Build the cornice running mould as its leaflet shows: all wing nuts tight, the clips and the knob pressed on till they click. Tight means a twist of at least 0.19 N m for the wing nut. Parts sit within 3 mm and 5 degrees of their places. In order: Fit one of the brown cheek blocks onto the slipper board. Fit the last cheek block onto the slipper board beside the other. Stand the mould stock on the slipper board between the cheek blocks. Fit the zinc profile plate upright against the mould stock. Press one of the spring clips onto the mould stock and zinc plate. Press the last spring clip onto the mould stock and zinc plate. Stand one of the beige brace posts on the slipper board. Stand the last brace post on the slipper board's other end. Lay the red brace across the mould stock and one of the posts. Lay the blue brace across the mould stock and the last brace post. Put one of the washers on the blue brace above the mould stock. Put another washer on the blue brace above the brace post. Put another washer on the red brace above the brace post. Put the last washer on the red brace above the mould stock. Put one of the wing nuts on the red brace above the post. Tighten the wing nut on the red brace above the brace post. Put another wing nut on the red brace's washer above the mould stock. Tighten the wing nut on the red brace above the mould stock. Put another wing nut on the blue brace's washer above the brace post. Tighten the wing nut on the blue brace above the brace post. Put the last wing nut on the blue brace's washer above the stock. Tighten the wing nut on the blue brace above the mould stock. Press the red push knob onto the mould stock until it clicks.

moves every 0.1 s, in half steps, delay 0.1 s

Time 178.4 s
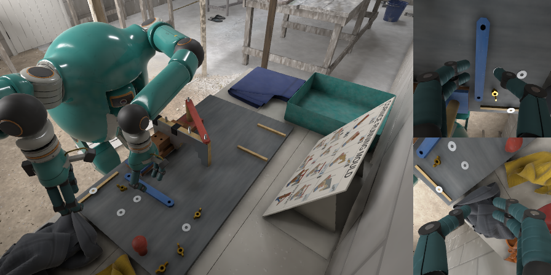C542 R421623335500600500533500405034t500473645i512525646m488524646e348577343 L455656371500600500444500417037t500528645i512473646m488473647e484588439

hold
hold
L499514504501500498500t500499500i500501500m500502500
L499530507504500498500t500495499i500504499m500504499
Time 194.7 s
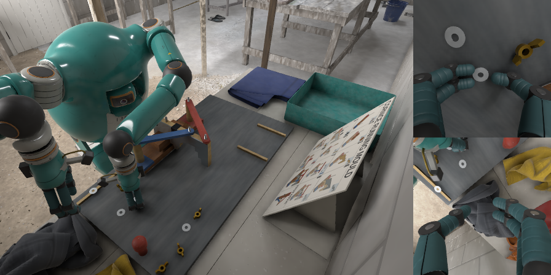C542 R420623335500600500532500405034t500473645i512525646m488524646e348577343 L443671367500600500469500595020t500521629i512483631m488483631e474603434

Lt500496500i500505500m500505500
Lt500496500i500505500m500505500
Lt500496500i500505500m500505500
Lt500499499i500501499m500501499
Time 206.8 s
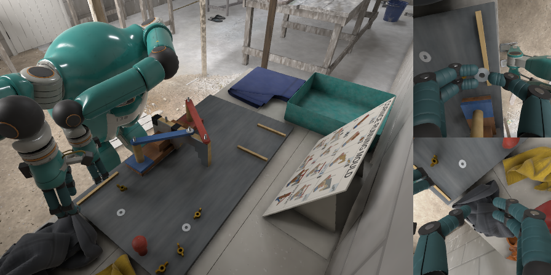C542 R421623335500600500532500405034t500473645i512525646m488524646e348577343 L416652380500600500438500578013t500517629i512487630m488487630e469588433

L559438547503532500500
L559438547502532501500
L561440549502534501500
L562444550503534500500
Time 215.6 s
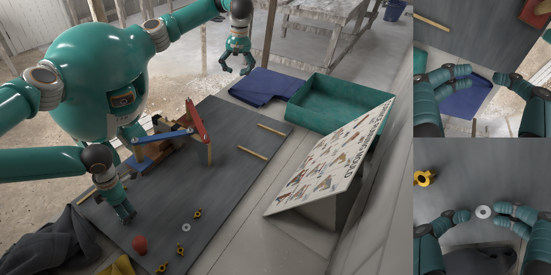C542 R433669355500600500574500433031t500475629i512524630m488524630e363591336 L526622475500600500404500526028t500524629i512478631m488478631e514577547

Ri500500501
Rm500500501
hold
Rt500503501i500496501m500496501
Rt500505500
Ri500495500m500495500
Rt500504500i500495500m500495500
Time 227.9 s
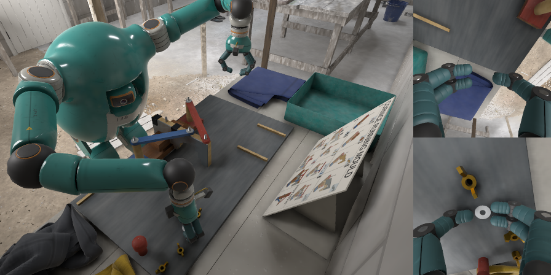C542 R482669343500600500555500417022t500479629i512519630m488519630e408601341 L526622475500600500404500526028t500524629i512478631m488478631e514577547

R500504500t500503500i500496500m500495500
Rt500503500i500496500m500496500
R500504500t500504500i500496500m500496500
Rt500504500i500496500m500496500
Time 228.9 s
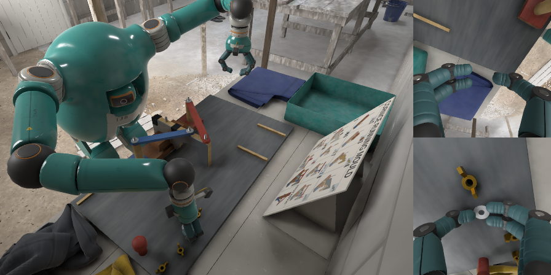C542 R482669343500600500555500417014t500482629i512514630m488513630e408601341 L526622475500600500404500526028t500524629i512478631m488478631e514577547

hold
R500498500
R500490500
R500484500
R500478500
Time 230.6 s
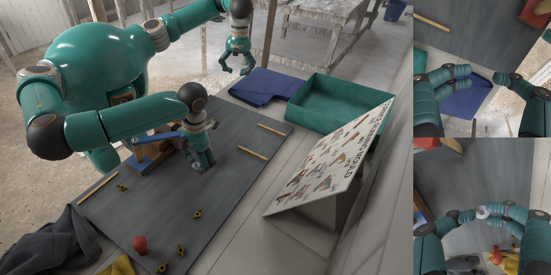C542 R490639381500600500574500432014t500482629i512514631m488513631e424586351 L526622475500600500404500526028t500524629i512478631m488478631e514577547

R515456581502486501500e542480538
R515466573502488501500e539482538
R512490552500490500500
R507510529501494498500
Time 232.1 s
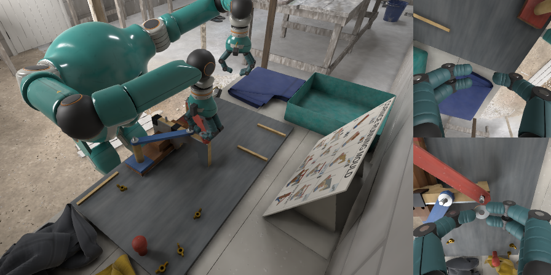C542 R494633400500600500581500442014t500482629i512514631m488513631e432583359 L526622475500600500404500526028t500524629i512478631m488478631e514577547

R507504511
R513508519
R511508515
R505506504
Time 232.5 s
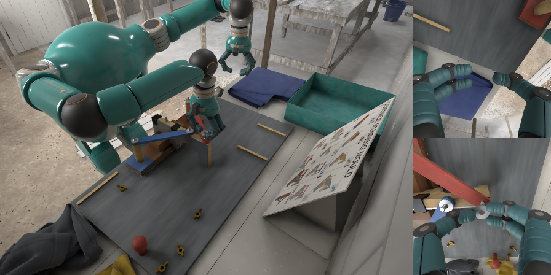C542 R496634403500600500581500442014t500482629i512514631m488513631e434584361 L526622475500600500404500526028t500524629i512478631m488478631e514577547

R500508500
R500510500
R500512500
R500516500
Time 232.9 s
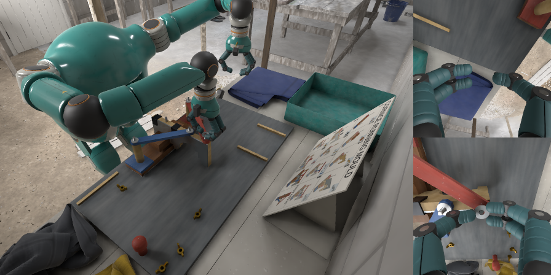C542 R496636403500600500581500442014t500482629i512514631m488513631e434585360 L526622475500600500404500526028t500524629i512478631m488478631e514577547

R500518500
R500516500
R500510500
hold
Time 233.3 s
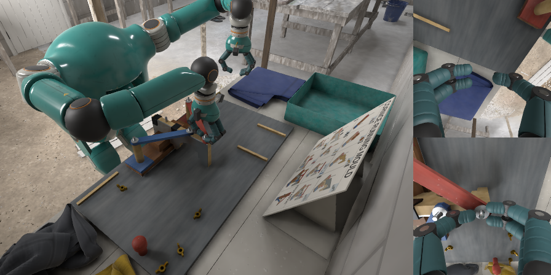C542 R496639403500600501581500442014t500482629i512514631m488513631e434587360 L526622475500600500404500526028t500524629i512478631m488478631e514577547

hold
Rt500502500
Rt500501500i500499500m500499500
Rt500499500i500501500m500501500
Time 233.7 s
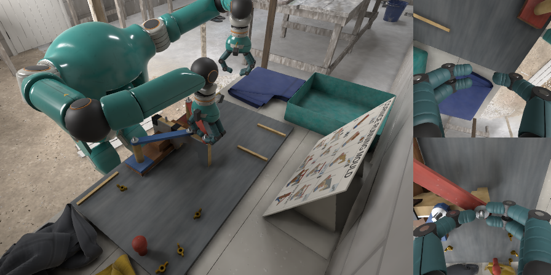C542 R496639403500600500581500442014t500482630i512513631m488513631e434587360 L526622475500600500404500526028t500524629i512478631m488478631e514577547

Rt500498500i500503500m500503500
Rt500496500i500504500m500504500
Rt500495500i500505500m500505500
Rt500494501i500506500m500507500
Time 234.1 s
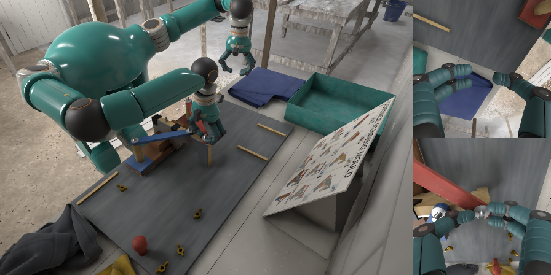C542 R496639403500600501581500442020t500479630i512517631m488516631e434587360 L526622475500600500404500526028t500524629i512478631m488478631e514577547

Rt500494501i500505500
Rt500496500
Rt500497500
hold
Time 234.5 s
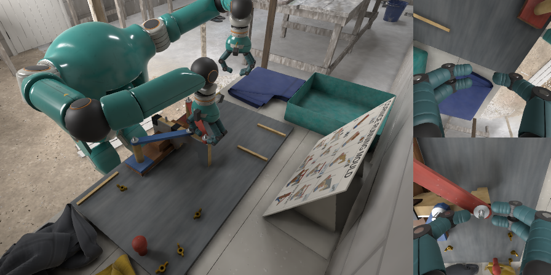C542 R496639403500600501581500442031t500474630i512522631m488522631e434587360 L526622475500600500404500526028t500524629i512478631m488478631e514577547

Rt500502500
hold
Rt500503500
hold
R500498500
R500486500
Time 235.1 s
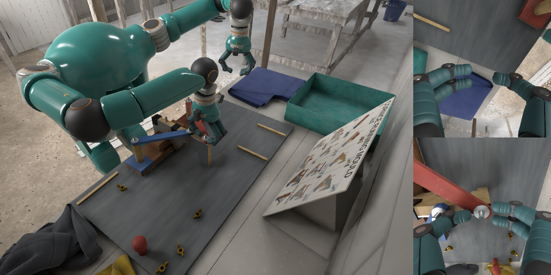C542 R496639403500600500581500442028t500476630i512522631m488522631e434587360 L526622475500600500404500526028t500524629i512478631m488478631e514577547

R500472500
R500460500
R500454500
R500458500
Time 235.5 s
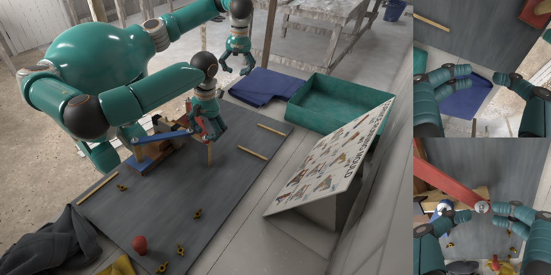C542 R496632403500600501581500442028t500477630i512522631m488522631e434583361 L526622475500600500404500526028t500524629i512478631m488478631e514577547

R500468500
R500482500
R500494500
hold
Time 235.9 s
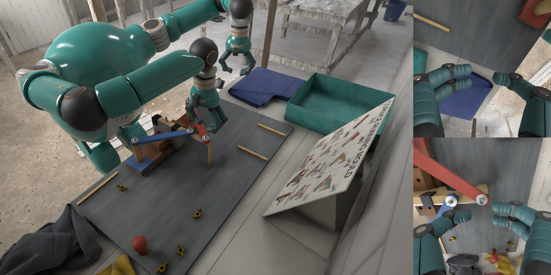C542 R495627403500600501581500442028t500477630i512522631m488522631e434581361 L526622475500600500404500526028t500524629i512478631m488478631e514577547

hold
Rt500498502i500502502m500502502
Rt500489510i500513510m500513510
Rt500470517i500532517m500532517
Rt500459514i500541514m500540514
Rt500463507i500536507m500535507
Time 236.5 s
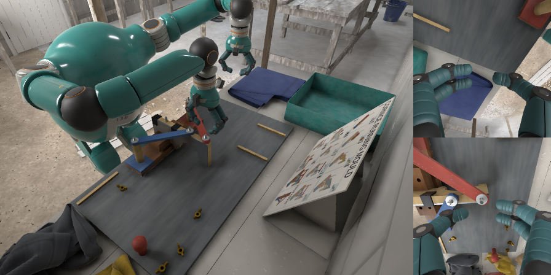C542 R496627403500600500581500442066t500458643i512542645m488542645e434581361 L526622475500600500404500526028t500524629i512478631m488478631e514577547

hold
Rt500487498i500513498m500513498
hold
hold
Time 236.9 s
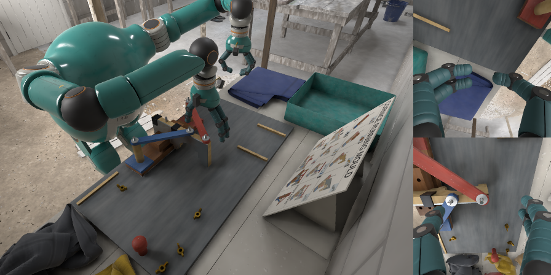C542 R496627403500600500581500442126t500427646i512572647m488571647e434581361 L526622475500600500404500526028t500524629i512478631m488478631e514577547

hold
R499500483t500511500i500491500m500491500
R497500469499498502500t500513500i500488500m500488500
R497506461t500512500i500488500m500488500
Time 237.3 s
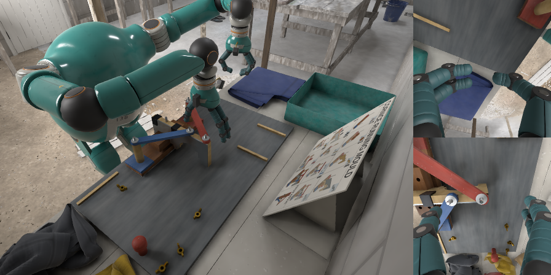C542 R495627399500600500582500442115t500434646i512566647m488566647e433581360 L526622475500600500404500526028t500524629i512478631m488478631e514577547

R495514459t500508500i500489500m500489500
R494518461500498500500t500506500i500489500m500489500
R495518462t500506500i500489500m500488500
R495520462t500506500i500489500m500489500
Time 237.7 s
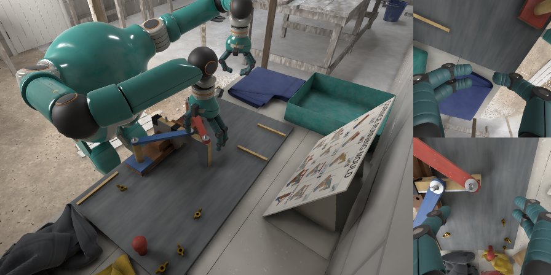C542 R494630392500600500582500443095t500442646i512555647m488554647e429583356 L526622475500600500404500526028t500524629i512478631m488478631e514577547

R495520462t500506500i500489500m500488500
R497520463500498500500t500507500i500489500m500488500
R495520462t500508500i500488500m500488500
R495520462t500509500i500488500m500488500
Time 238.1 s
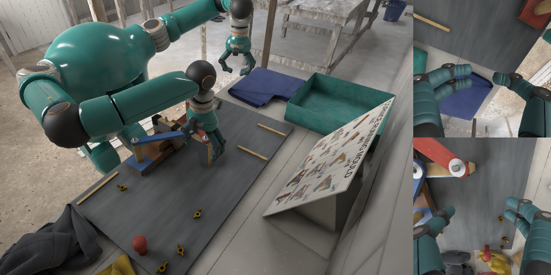C542 R493634383500600500583500444075t500449646i512542647m488541647e426586352 L526622475500600500404500526028t500524629i512478631m488478631e514577547

R495520462t500509500i500488500m500488500
R495518462500498500500t500509500i500488500m500488500
R497520463t500509500i500488500m500489500
R497520463t500511500i500494500m500494500e483504489
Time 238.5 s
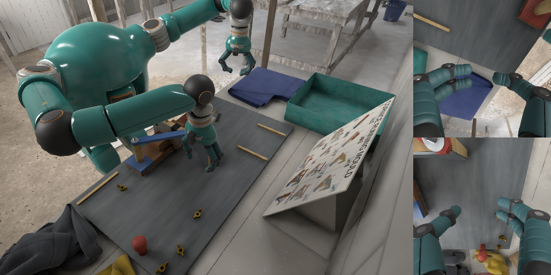C542 R492638375500600500583500444051t500460646i512528647m488527647e423588350 L526622475500600500404500526028t500524629i512478631m488478631e514577547

R495520462498498499500t500512500i500494500m500495500
R495518462t500513500
R495520462t500502499i500496499m500497499
R495520462t500505498i500495499m500495499
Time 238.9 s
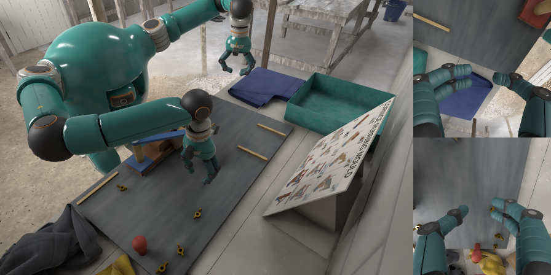C542 R491643367500600500584500445031t500473646i512522647m488521647e419590347 L526622475500600500404500526028t500524629i512478631m488478631e514577547

R494520464500498500500t500503500i500499500m500499500
R495520462t500507499i500498499m500498499
R495522462t500506499i500498499m500498499
R496522465500498500500t500501500i500501500m500501500
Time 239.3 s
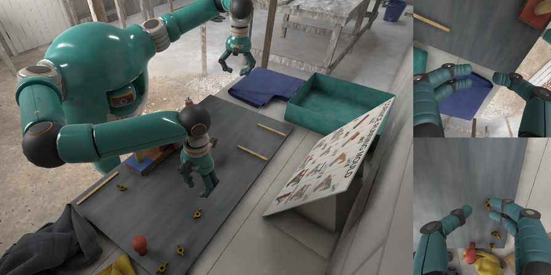C542 R490647358500600500584500446024t500478645i512519646m488518646e417592345 L526622475500600500404500526028t500524629i512478631m488478631e514577547

R497524466i500503501m500503501
R498528477
R498530487
R498520496
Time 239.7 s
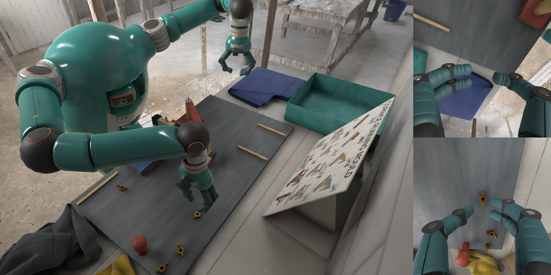C542 R490653352500600500585500447025t500478645i512520647m488520646e416595345 L526622475500600500404500526028t500524629i512478631m488478631e514577547

hold
hold
hold
hold
R499512502498500496500
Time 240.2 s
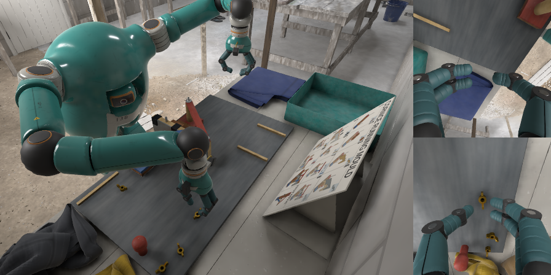C542 R490655352500600500585500447026t500478645i512521647m488521647e415596344 L526622475500600500404500526028t500524629i512478631m488478631e514577547

R496526502497500495500
R494536500
R500534500
R502528501
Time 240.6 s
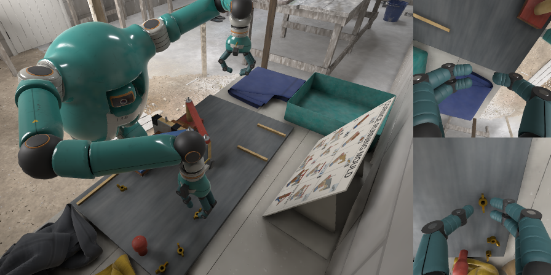C542 R489660352502600498584497447026t500478645i512521647m488521647e414599344 L526622475500600500404500526028t500524629i512478631m488478631e514577547

R500522500
R500516500
R500512500
R500506500498500499500
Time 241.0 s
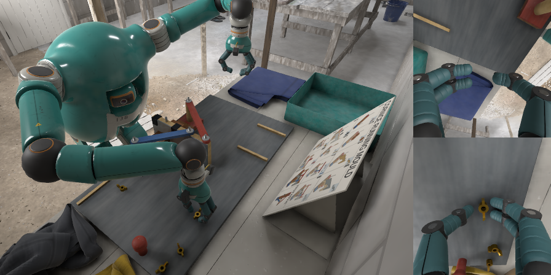C542 R489665352502600499585497447026t500478645i512521647m488521647e414600344 L526622475500600500404500526028t500524629i512478631m488478631e514577547

hold
hold
Rt500503501i500496500m500496500
Rt500504501i500495500m500495500
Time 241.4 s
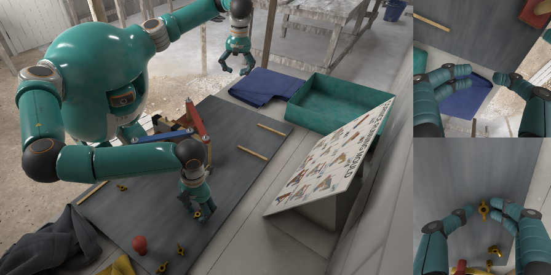C542 R489665352503600498585497447025t500478645i512520647m488520647e414600344 L526622475500600500404500526028t500524629i512478631m488478631e514577547

Ri500495500
Rt500506500i500495500m500495500
Rt500507499i500495500m500495500
Rt500507499i500495500m500495500
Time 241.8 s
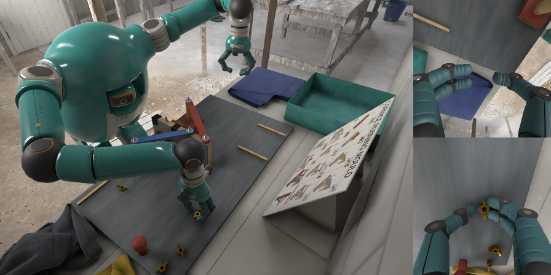C542 R489664353503600498585497447017t500480646i512514647m488515647e414600344 L525622475500600500404500526028t500524629i512478631m488478631e514577547

Rt500507499i500495500m500495500
Rt500507499i500495500m500495500
Ri500495500m500495500
Rt500502499i500494500m500494500
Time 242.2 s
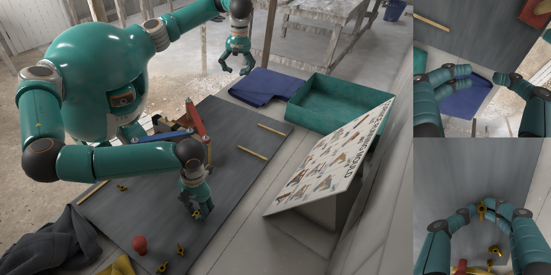C542 R489664353503600498585497447009t500483647i512510647m488510647e414600344 L525622475500600500404500526028t500524629i512478631m488478631e514577547

Rt500505498i500498499m500498499
Rt500508497i500496498m500496498
Rt500513496i500495497m500495497
Rt500512496
hold
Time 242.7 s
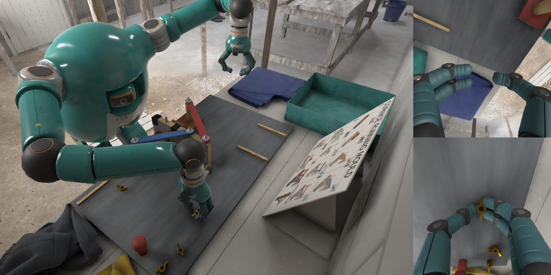C542 R489665353503600498585497447007t500484646i512509647m488508647e414600344 L526622475500600500404500526028t500524629i512478631m488478631e514577547

Ri500493497m500495498
hold
hold
R501486498
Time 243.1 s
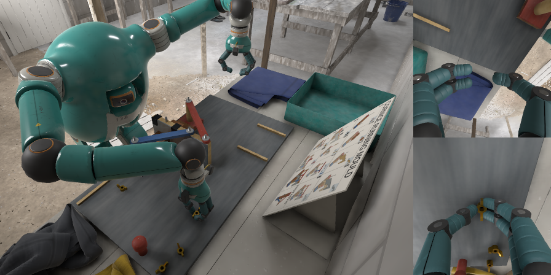C542 R489665353503600498585497447007t500484646i512508647m488508647e414600344 L526622475500600500404500526028t500524629i512478631m488478631e514577547

R502466501500498500500
R501448524500492500500
R496442551500486500500
R495440569500480500500
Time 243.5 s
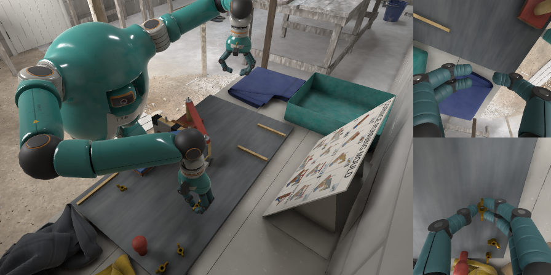C542 R489655358503600498588497452006t500485646i512509647m488508647e414596344 L526622475500600500404500526028t500524629i512478631m488478631e514577547

R492444577500478500500
R493444583500476500500e518466513
R493442583500476503500
R493444583500476503500
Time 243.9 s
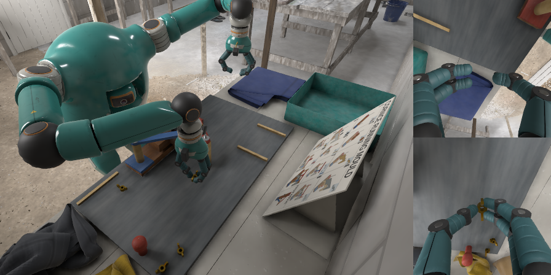C542 R487642376503600498595497468006t500485646i512509647m488508647e418589346 L526622475500600500404500526028t500524629i512478631m488478631e514577547

R493444583502476501500
R493446583502476501500
R493448586502476501500
R493456589500476503500
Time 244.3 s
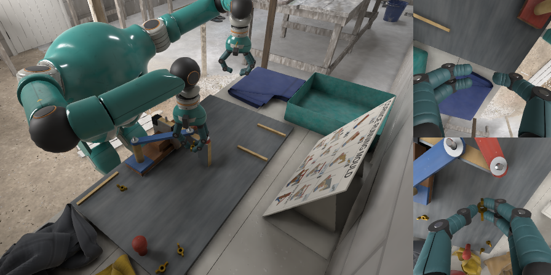C542 R485630394502600499599497486006t500485646i512509647m488508647e424583352 L526622475500600500404500526028t500524629i512478631m488478631e514577547

R492466593500474503500
R493478596502472501500
R491488597500472500500e542484543
R490494599502472501500e543488549
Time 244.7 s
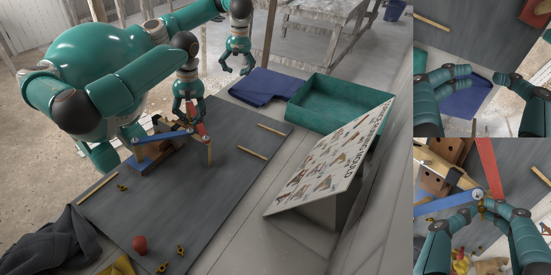C542 R484625415502600499600498507006t500485646i512509647m488508647e434579361 L526622475500600500404500526028t500524629i512478631m488478631e514577547

R492498600502472501500e543492555
R492500600502472501500e543494560
R491498597502472501500
R492500593502474501500
